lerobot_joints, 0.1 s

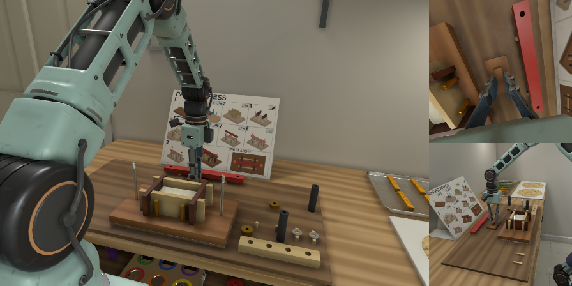R joints 2 43 3 89 -3 49 -87, 585 -6 52, 0 0 -100, 100 -3 0, 19. Torso joints 360. Base. Camera -159 -254 466, 91 23 -35, 26 -97 3
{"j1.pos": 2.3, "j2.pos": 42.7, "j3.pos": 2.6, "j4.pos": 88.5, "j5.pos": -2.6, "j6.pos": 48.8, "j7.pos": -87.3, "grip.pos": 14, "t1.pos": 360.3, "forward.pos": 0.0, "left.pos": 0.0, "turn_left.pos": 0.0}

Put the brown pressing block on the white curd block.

{"j1.pos": 2.4, "j2.pos": 42.3, "j3.pos": 2.7, "j4.pos": 88.6, "j5.pos": -2.5, "j6.pos": 49.1, "j7.pos": -87.3, "grip.pos": 0, "t1.pos": 360.4, "forward.pos": 0.0, "left.pos": 0.2, "turn_left.pos": 0.0}
